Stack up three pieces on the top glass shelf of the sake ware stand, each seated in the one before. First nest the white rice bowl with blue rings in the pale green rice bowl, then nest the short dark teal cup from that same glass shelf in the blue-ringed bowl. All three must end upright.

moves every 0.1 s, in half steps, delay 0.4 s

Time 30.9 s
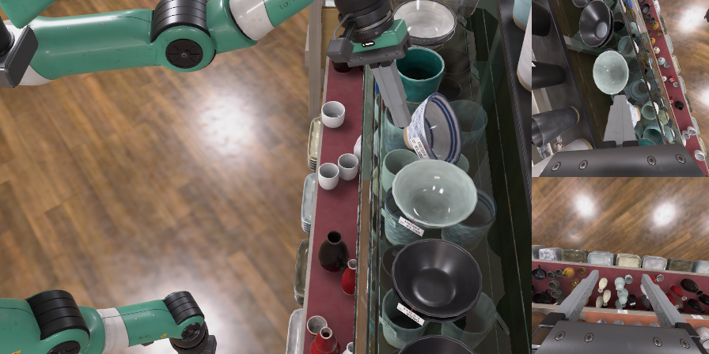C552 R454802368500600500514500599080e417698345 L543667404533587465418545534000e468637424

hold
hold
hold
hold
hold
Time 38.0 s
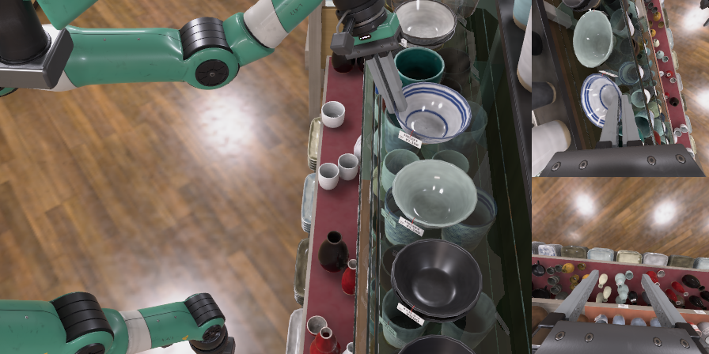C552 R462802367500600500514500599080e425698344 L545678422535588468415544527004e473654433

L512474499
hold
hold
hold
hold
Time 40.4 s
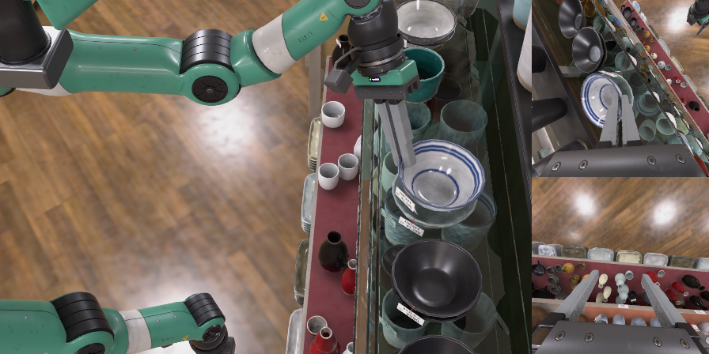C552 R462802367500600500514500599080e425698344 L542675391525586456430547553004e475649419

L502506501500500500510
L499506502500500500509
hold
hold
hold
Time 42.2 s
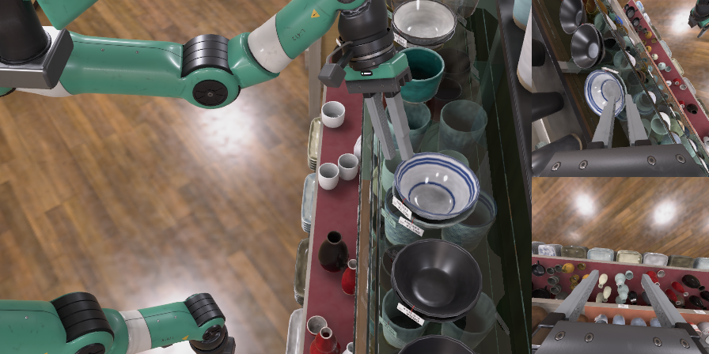C552 R462802367500600500514500599080e425698344 L541674396527585455425548546024e474654423

L516498554473440511500
L516498554473442511500
L516500554472442513500
L518500555470442512500
L518500555470440512500
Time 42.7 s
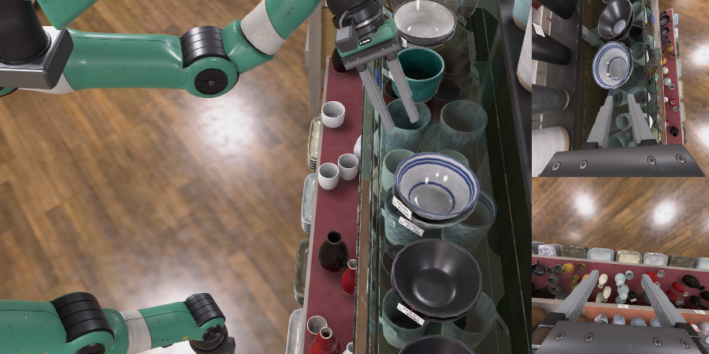C552 R462802367500600500514500599080e425698344 L544672411541578452410544494026e472659433

L517500557473440511500
L516500559473442511500
L517500561473442511500
L517500561474446512500
L516502560477450511500
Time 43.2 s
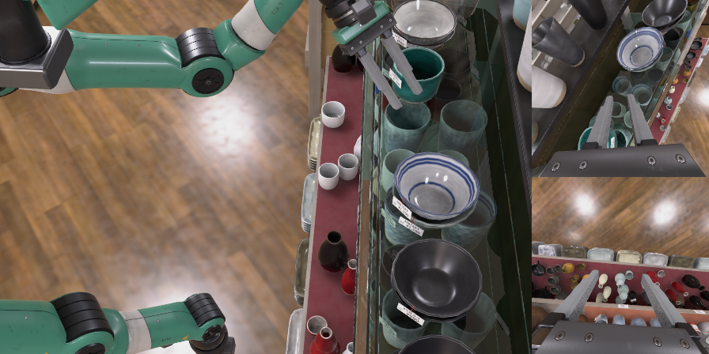C552 R462802367500600500514500599080e425698344 L548672423554572457420529447026e469664438

L514500555481460508500
L511500547484468506500
L508500530492480503500
hold
L501500503500498500500
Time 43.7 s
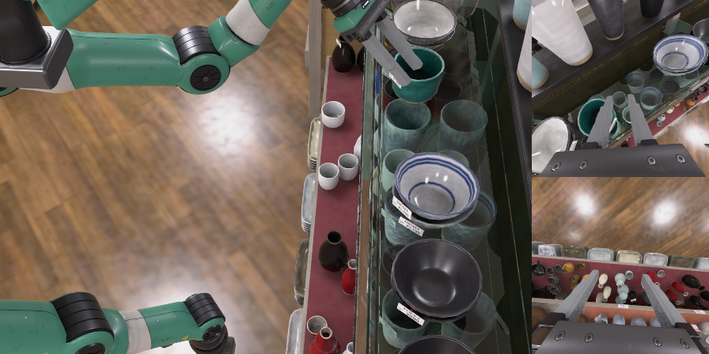C552 R462802367500600500514500599080e425698344 L552672436564570468447509415026e467665442

hold
hold
hold
hold
hold
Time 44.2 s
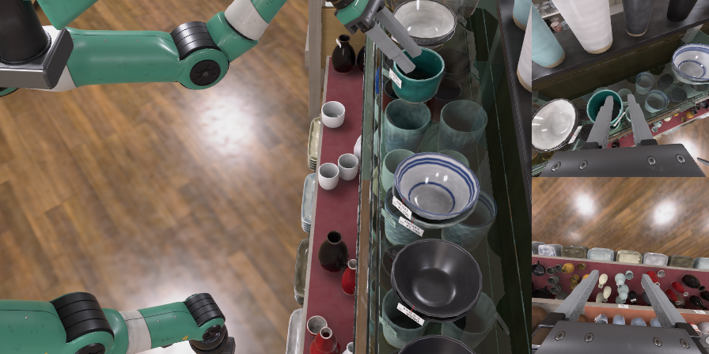C552 R462802367500600500514500599080e425698344 L553672441566570472457504410026e467664443

hold
L503512499
L507524499
L510538498
L510542498
L508542497
L508538497
L505532498
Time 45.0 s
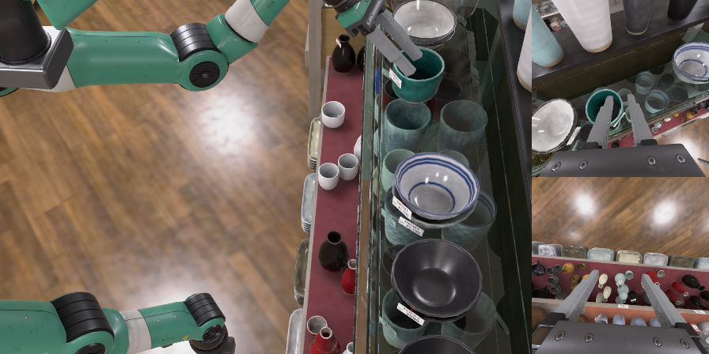C552 R462802367500600500514500599080e425698344 L554674441566570472457504410026e467665443

L505526498
L503516499
hold
hold
hold
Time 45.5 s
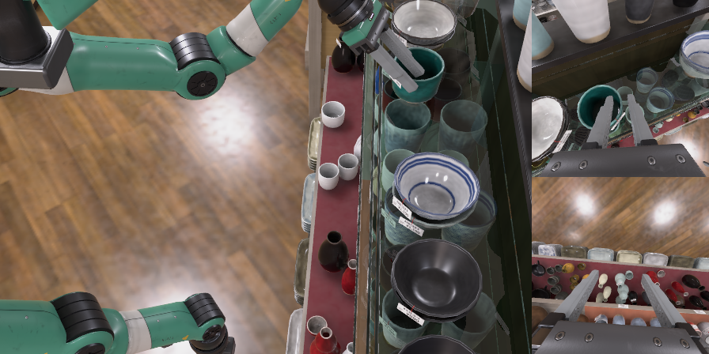C552 R462802367500600500514500599080e425698344 L555683440566570471457503410026e465669442

L500498500500500500474
hold
hold
L500500500
hold
hold
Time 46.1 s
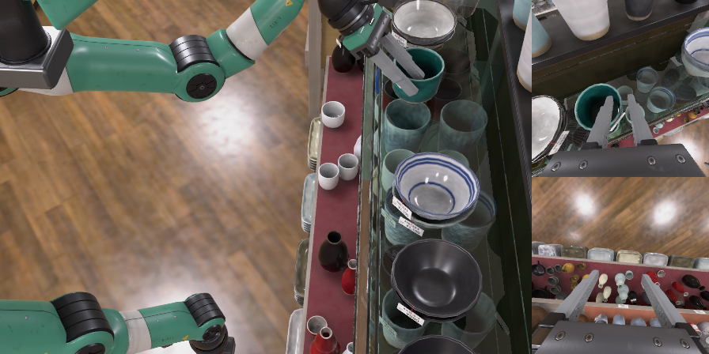C552 R462802367500600500514500599080e425698344 L556684440566570472457504410021e465670442

L499486497
L498472490500502500500
L496458476500508500500
L494452462500512500500
L492448443500518500500
L488448428500522500500
L486448414500526500500
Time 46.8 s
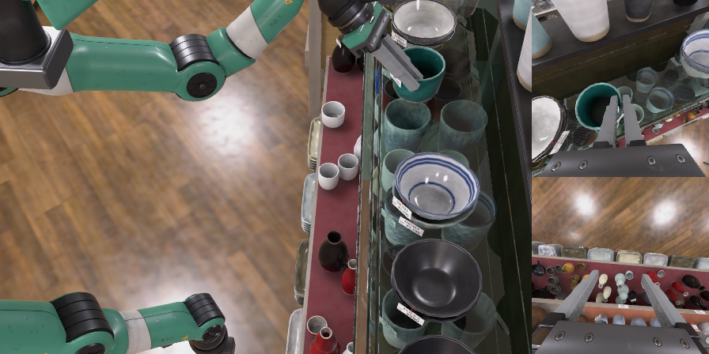C552 R462802367500600500514500599080e425698344 L555682440566570471457503410009e466669442

L484450404501530498500
L482454398501532498500
L482460398498532499500
L485466406498530499500
L487474416500526500500
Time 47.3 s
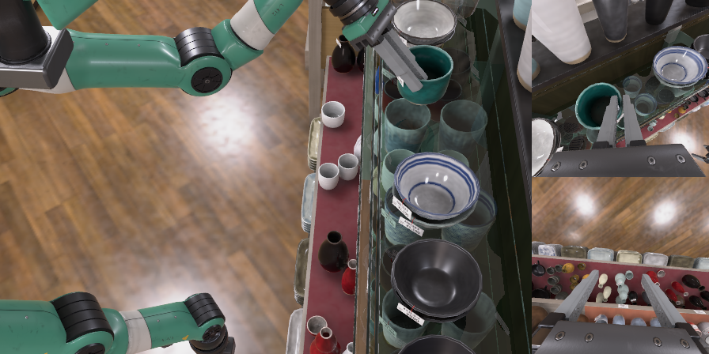C552 R462802367500600500514500599080e425698344 L553671425560570461444503417009e470662437

L488480428500522500500
L490486442500518500500
L493490463500512500500
hold
L500498496
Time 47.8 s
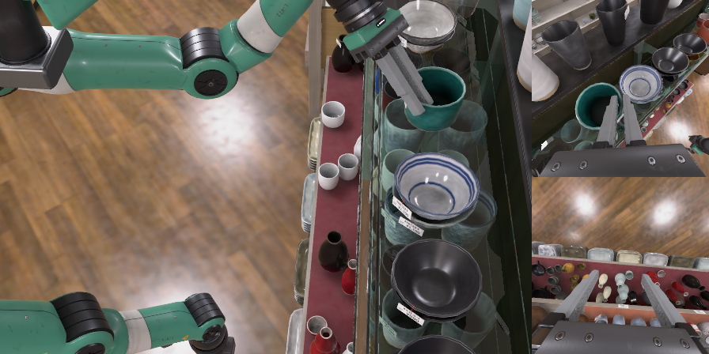C552 R462802367500600500514500599080e425698344 L549663404550570449427503432009e473657429

hold
hold
hold
hold
hold
hold
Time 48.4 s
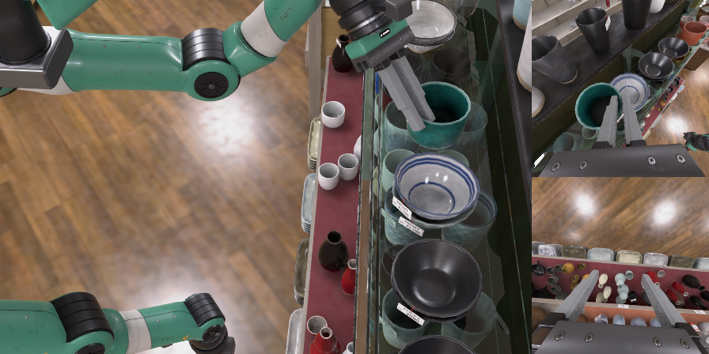C552 R462802367500600500514500599080e425698344 L548662398546570446422503437009e474655427

L497500483501504498500
L495502464501508498500
L491504440501516498500
L489508430501522498500
L487520425501528498500
L487532430501530498500
L491542449501524498500
L494546471501516498500
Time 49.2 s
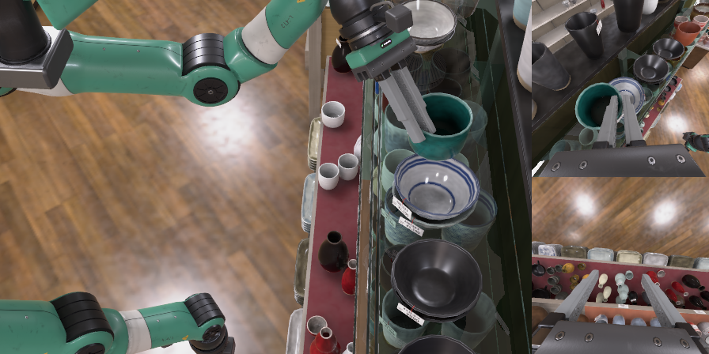C552 R462802367500600500514500599080e425698344 L547662389543570443418504443009e474655424

L498542490
L499536497
L500524500
L500518500
L500508500
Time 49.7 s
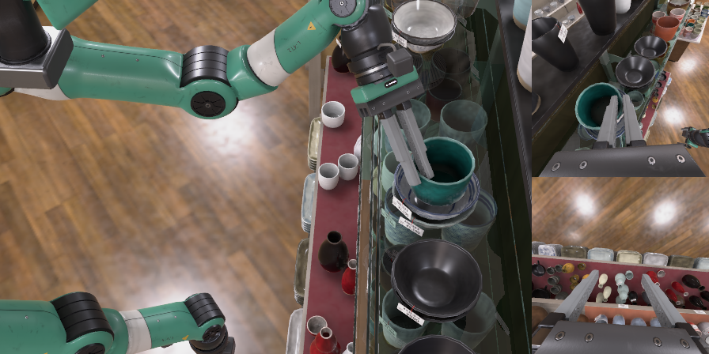C552 R462802367500600500514500599080e425698344 L545670379534570437410505457009e474657420

L500506500500500500510
L500504500500500500509
hold
hold
hold
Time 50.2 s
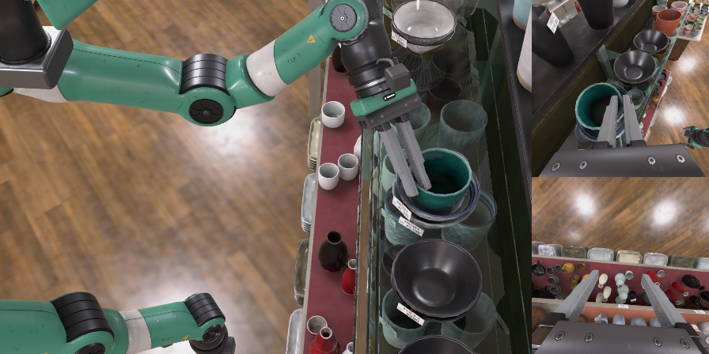C552 R462802367500600500514500599080e425698344 L545675379534570437410505458009e473660419

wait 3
L499488502
L496476505
L492460507498500499500
L482452509495500497508
L458448509486500493500
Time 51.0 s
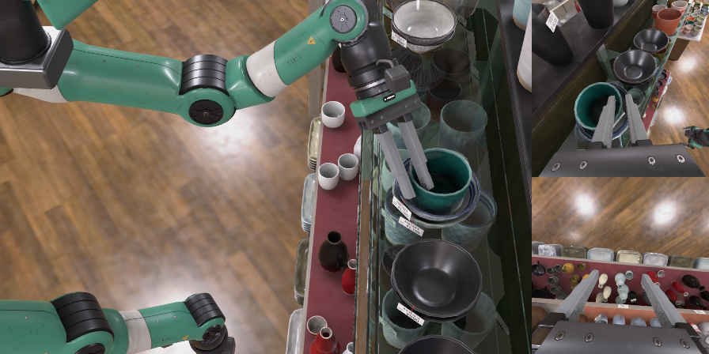C552 R462802367500600500514500599080e425698344 L545675379534570437410505458018e472661419

L430454509475500488500
L409464506467502485500
L401474504464502483540
L402482502466502484540
L408488503469502485540
